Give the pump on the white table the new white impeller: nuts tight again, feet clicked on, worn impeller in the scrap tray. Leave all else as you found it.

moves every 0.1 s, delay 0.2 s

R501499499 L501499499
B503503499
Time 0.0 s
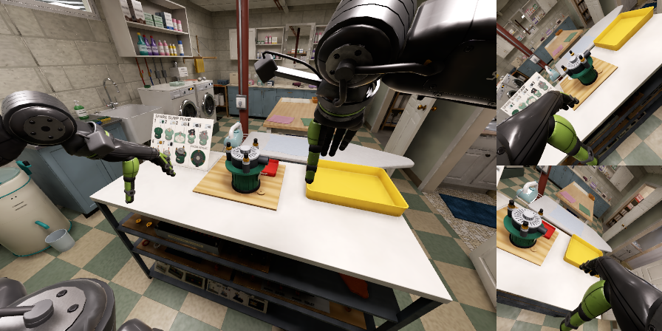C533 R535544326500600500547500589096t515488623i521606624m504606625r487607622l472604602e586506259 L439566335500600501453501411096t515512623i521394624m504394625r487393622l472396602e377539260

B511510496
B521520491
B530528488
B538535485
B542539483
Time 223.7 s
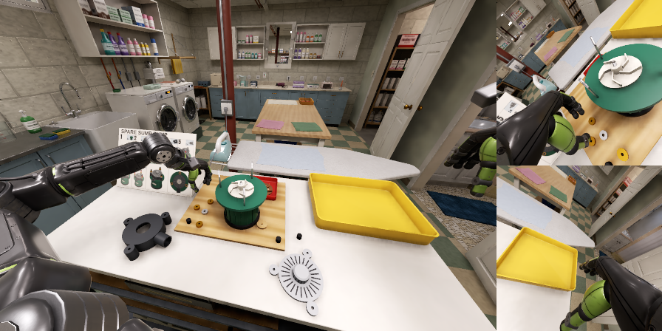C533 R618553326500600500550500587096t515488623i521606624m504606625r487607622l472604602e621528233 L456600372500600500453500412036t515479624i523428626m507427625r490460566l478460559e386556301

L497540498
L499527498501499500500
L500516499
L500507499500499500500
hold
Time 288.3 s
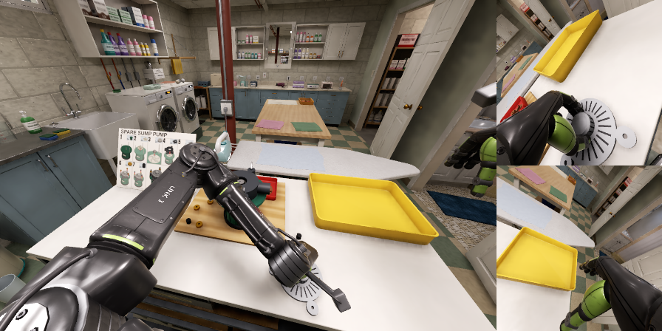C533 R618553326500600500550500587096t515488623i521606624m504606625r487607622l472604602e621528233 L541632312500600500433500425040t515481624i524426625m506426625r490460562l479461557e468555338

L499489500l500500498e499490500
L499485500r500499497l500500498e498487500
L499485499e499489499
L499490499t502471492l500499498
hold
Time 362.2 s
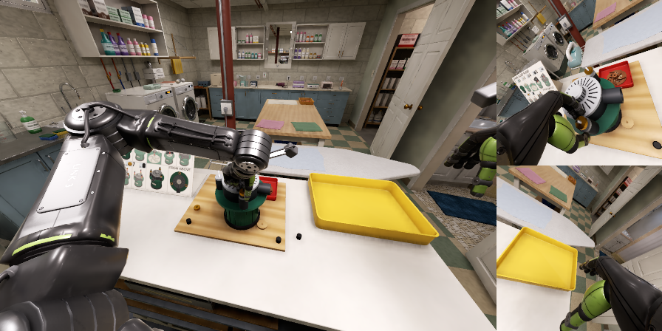C533 R618553326500600500550500587096t515488623i521606624m504606625r487607622l472604602e621528233 L498585348501600500545499410033t515477625i524429625m506429625r490459566l479461560e429529330

L499499500501445500500m501500500e541481494
L499498500501446500500t500498500i500502500m500502500e533491496
L499498500500456500500t500488500i500513500m500513500
L499499499500471500500t500490500i500510500m500510500e515496498
L498500499500489500500t501492498i499505498m500504498l500500499e510490494
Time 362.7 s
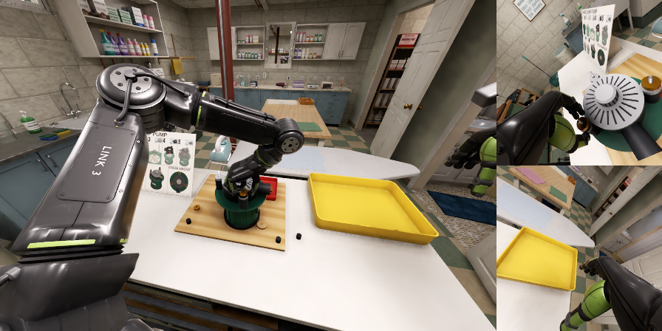C533 R618553326500600500550500587096t515488623i521606624m504606625r487607622l472604602e621528233 L497585348500600500599500483032t515477625i524429626m507429626r490459566l479461560e452515327

L498499499500507500500t502486495i498506497m499503497r500500497l500500498
L498499499500525500500t503479492i498509496m499507496l500500497
L498499499499542500500t503481494m499506498r500500497l501500497
L498499499499552500500t502480494i498511497r500500497e476494495
L498499499500554499500m500505498l501499498
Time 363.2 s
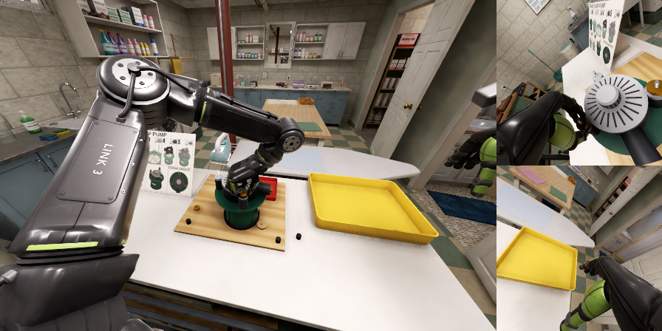C533 R618553325500600500550500587096t515488623i521606624m504606625r487607622l472604602e620528233 L497585348500600500599500483016t515469624i524436625m506438624r490459563l479461557e454512325

L499499499500554499500r500500497l500500498
L499500499499555500500i499512496l500500498e453515500
L500501499499554500500r499500497l500500498
L500501498499554499500
L501501497499554499500e444538495
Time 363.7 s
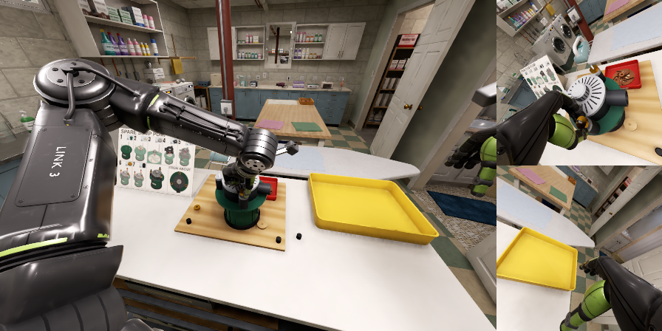C533 R618552326500600500550500587096t515488623i521606624m504606625r487607622l472604602e621528233 L497585348500600500545500411016t515468624i523435626m506438624r491460560l479461554e435513323

L502501497499552499500t502482494r500499498l500499499
L502501497499550499500
L502501497500547499500
L502501496499544499500t505483494m500508498r500498499l500499499
L502501497499542499500
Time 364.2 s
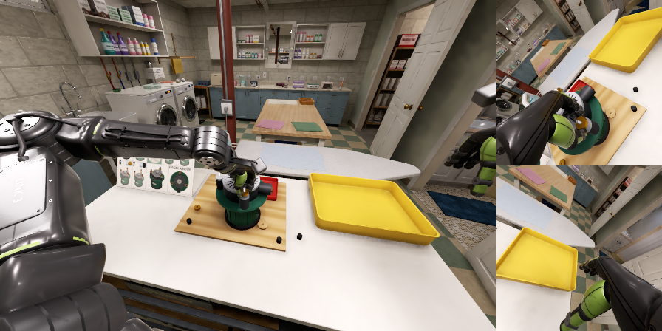C533 R618552326500600500550500587096t515488623i521606624m504606625r487607622l472604602e622528233 L498585348500600500443500418016t512467624i524436625m506437624r490459557l478460552e409531319

L502501497499541499500
L502501496499541500500t506481493i498510497m500506497l500499500e503517508
L502501496498543500500e510520514
L501501496498545500500e517520518
L501500496498549500500e526510521
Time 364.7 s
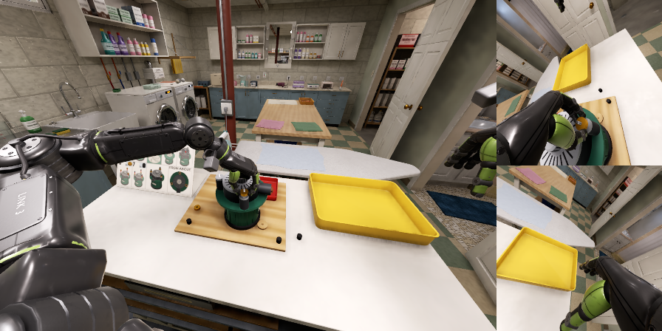C533 R618553325500600500550500587096t515488623i521606624m504606625r487607622l472604602e621528233 L498585349500600502403500476016t512469624i524437625m506438624r490457556l478458551e403541318

L501500495498550501500t504484495i499508498m500504499
L501500495498540500500t501494499i500503499m500502500
L501500495498525500500t500501500i500499500m500499500
L501500495499506501500t500502500i500497500m500497500
L501500496499489501500t500504500i500495500m500495500
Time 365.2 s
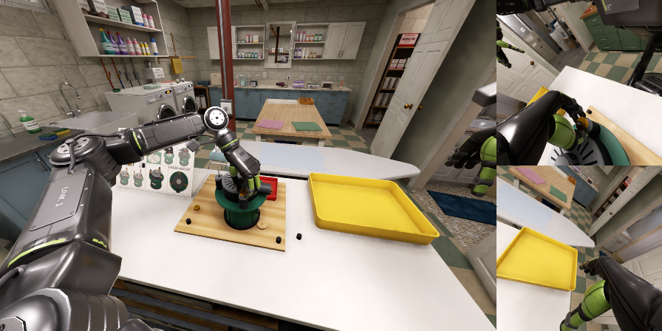C533 R618552325500600500550500587096t515488623i521606624m504606625r487607622l472604602e621528232 L497584348501600501420500560018t514470624i524437625m506438624r490457556l478458551e414546327

L500501497499470500500t501505500i500494500m500493501r500501502l500500502
L500501498499455500500t503505500r500502506l501502505e472499482
L499500498499451500500t504504500r500501504l501504505
L500499498499452499500m500498500l501502505
L501499498500454499500t501500500r500502503l500500503
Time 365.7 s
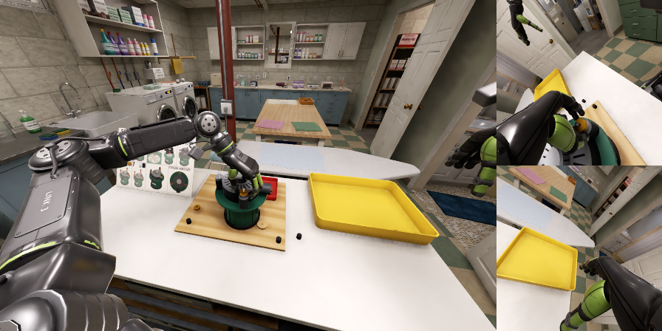C533 R618552325500600500550500587096t515488623i521606624m504606625r487607622l472604602e621528233 L497585348499600501402499518031t514477624i524430625m506431625r490459560l478459554e408546324

L501499498500456500500t499499500r500502504l500500503
L501499499500457500500e501490499
L500499499500456500500r500500502
L499498500501454501500
L498499501500451501500m500499501r500499501
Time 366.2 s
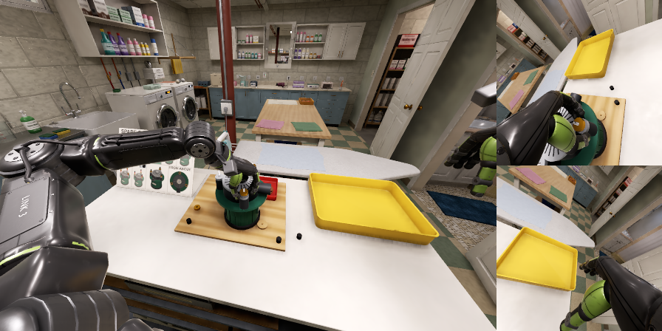C533 R618552326500600500550500587096t515488623i521606624m504606625r487607622l472604602e621528233 L498585348500600500421500438033t515477624i524430625m507429624r490461564l478461559e402544319

L499500501500448500500r500499501e538477519
L499500500500446501500
L499500499500445502500m500499501e553477519
L500500499500445501500i500498500m500499501e555475513
L499500499500445501500i500498500e554465503
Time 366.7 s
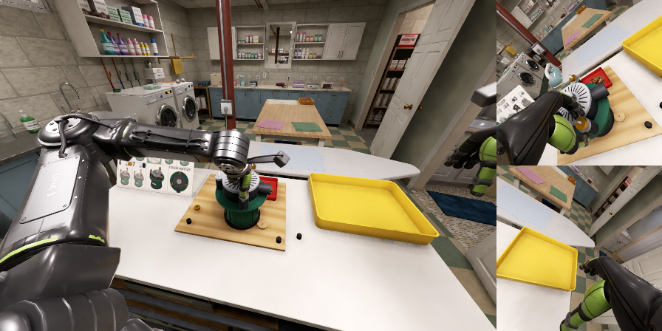C533 R618553326500600500550500587096t515488623i521606624m504606625r487607622l472604602e621528233 L498585348501600500505500400032t515477624i524430625m507429625r490460566l478461560e418534327

L498499499500446501500e551462495
L498499499500445501500m499500501e547470492
L499498499500445500500i500500501e541481493
L499498499500446500500i500499501m500502500e533490496
L499499500500456500500t500489500i500511500m500513499
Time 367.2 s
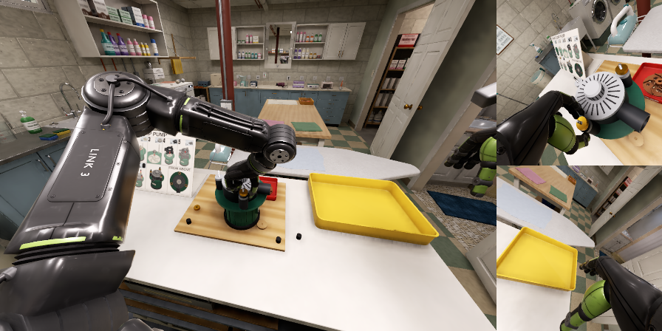C533 R618553326500600500550500587096t515488623i521606624m504606625r487607622l472604602e621528233 L497585348500600500584500445034t515477624i524429625m506428626r490460566l478461560e445517328

L499500500500471500500i500513499e515497498
L498500500500486500500t500490500i500509499m500506499e511493495
L499498499500495500500t501500500i499500500
Lt503491497i499503499m500506497r500500499l501500499
Lt503483494i498508497m500509496r500500497l501500497
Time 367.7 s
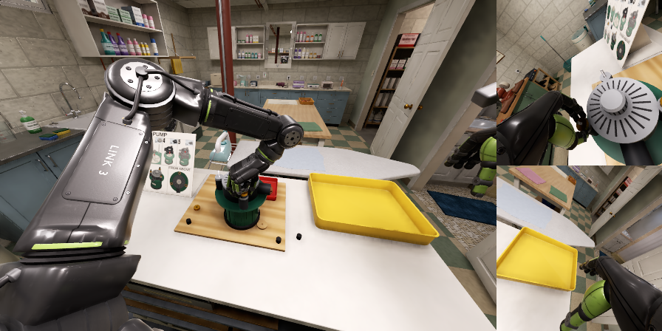C533 R618553325500600500550500587096t515488623i521606624m504606625r487607622l472604602e621528233 L497585348500600500599500512019t513471625i524437626m506437626r490460566l478461560e456513325

Lt503479492i499511496m500509496
L498499500501505500500t503480493r500500497l501500497
L498499500501512500500i499511497m499509497r500500497l501499497
L498499500500526499500t503480494
L498499500499542499500r500500497l500500498
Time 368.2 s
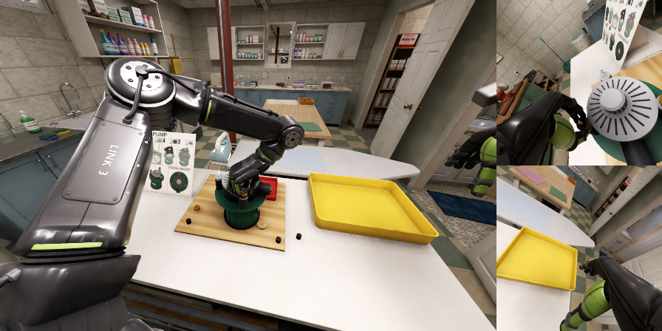C533 R618553325500600500550500587096t515488623i521606624m504606625r487607622l472604602e621528233 L497585348500600500600500507016t515470624i524437625m507440624r490460562l479461556e456512325

L499499500499551500500t502483495i498509497m500507497l500500498e477493495
L499500499500554500500t503480494i498510497m500507497r500499497l500500498
L500500499500554499500t503479493i498511496m500508496l500499498
L500500499499554499500e453515500
L501501498499554500500t502480493r499499499l500499499
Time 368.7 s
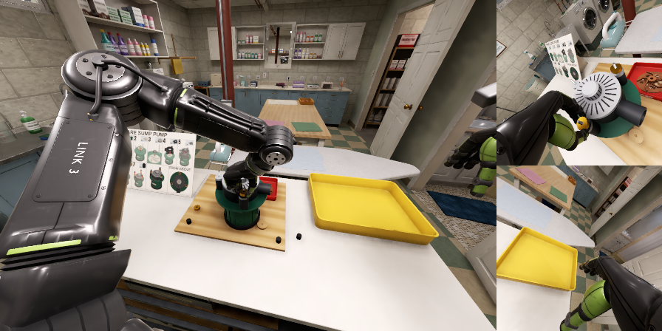C533 R618553326500600500550500587096t515488623i521606624m504606625r487607622l472604602e621528233 L497585348500600500570500429016t515469624i524437625m506441625r491459558l479460553e446510324

L501501498499554500500
L502501497499554499500e444540496
L502502496499553499500r500499499l500499499
L502502496499550499500
L502501496499546499500
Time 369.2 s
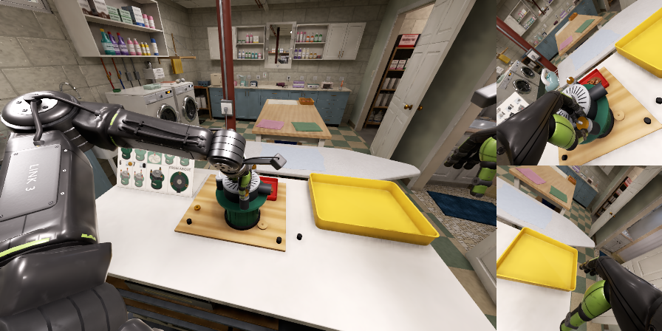C533 R618553326500600500550500587096t515488623i521606624m504606625r487607622l472604602e621528233 L498585348500600500486500401016t514469624i524437625m506439625r490458557l479459551e418523322

L502501495499544499500
L502501495498542499500
L502501496498541499500
L502501496499541500500e502517507
L501501495499542500500e511521514
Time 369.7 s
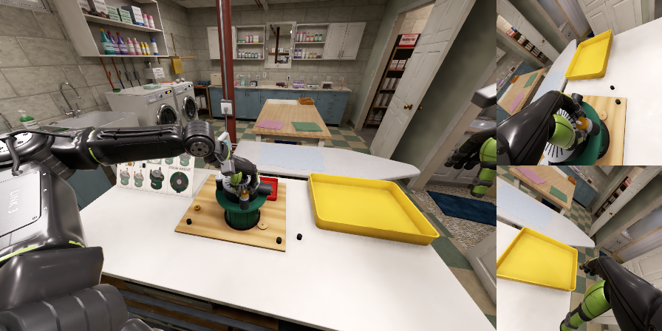C533 R618553325500600500550500587096t515488623i521606624m504606625r487607622l472604602e621528232 L498585348500600501411500454016t513469624i524437625m506439625r490458556l478458551e402538316

L501501495498545500500e517520518
L501501496497549501500t506480493r500499500e527510522
L500501496498551501500t505484495i498508498m500508497e533504523
L500500495498540500500t501494498i499503499m500503499r499500500e529501518
L500500495498524500500t498501500i500499500m500499500r500501500
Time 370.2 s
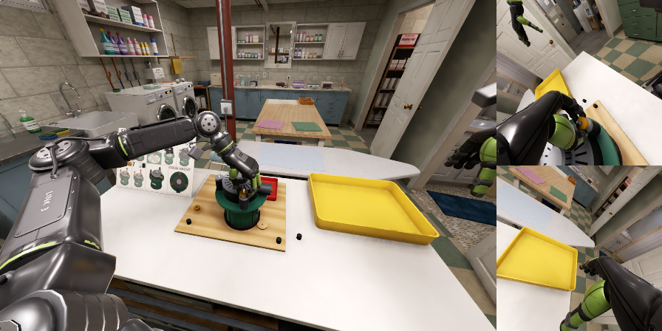C533 R618553325500600500550500587096t515488623i521606624m504606625r487607622l472604602e621528233 L498585348500600502404500528016t513469624i524437625m506440624r490457556l478458551e409546324

L499501496498506501500t498502500i501497500m500496500
L499501496498490501500t498503500i501495500m500494500
L499501497499470500500t500506500i500494500m500490500r500501502l500501501
L500501498499454500500t503506500m500492501r500502506l501502505
L499501498499450500500t504506500r500500505l500502504e474496481
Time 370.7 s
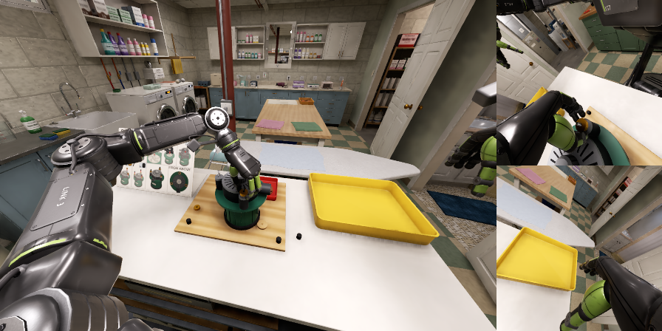C533 R618552325500600500550500587096t515488623i521606624m504606625r487607622l472604602e621528233 L498585348500600501415500552024t511473624i524433625m506435624r490458556l478458550e415546328

L500500498499452500500i500499500r500501503l501501506
L501499498499454499500t501500500r500500502
L501499498500456499500t500498500r500500502l500500504
L500498499500457500500r500500502l500500502
L500499499500456500500r500500502
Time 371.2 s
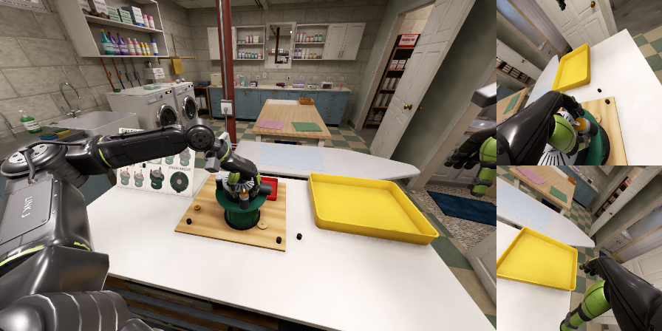C533 R618553326500600500550500587096t515488623i521606624m504606625r487607622l472604602e621528233 L498585348500600500406500466035t515479624i524430625m506429625r490460562l479461558e403545319

L500500500500454501500m500501500r500500502e518484511
L498500502500451501500r500500502
L497501503500448501500m499499501
L498501501500446501500e548475520
L498500500500445501500
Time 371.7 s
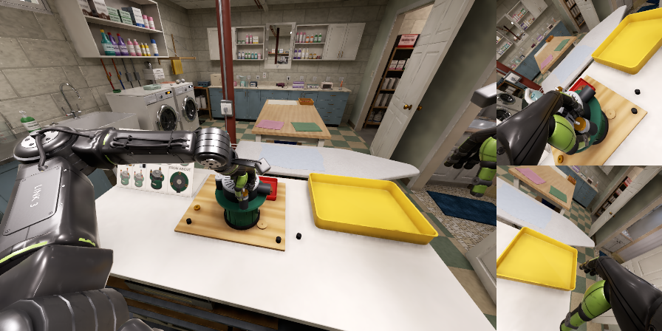C533 R618553326500600500550500587096t515488623i521606624m504606625r487607622l472604602e621528234 L498585348501600500465500406032t515477624i524430625m507430625r490460566l479461559e409539323

L498500499500445502500i500498501m500498501e554476513
L499500498500445502500e555465503
L498500498500445501500e552463496
L498500499500445501500e546471493
L498499500499445500500i499499500e541480493
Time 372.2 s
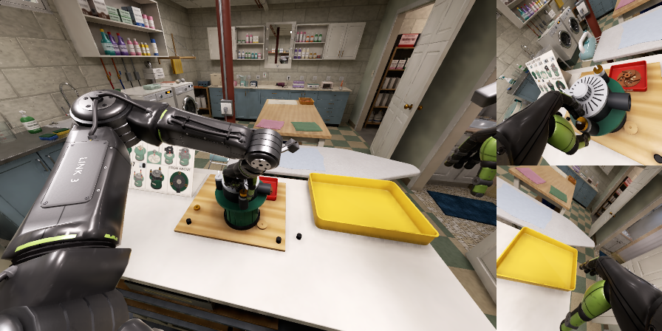C533 R618553326500600500550500587096t515488623i521606624m504606625r487607622l472604602e621528233 L498585348501600500554500416033t515477624i524430625m506429625r490460566l479461559e435524329

L498499500500446500500i499501500m500502500e534489495
L499499500500456500500t500489501i500512500m500513500
L499500499500471500500e515497498
L498500499500489500500t500489500i500507499m500507499e510492495
L499498499500506500500t501496498i499503499m500503498
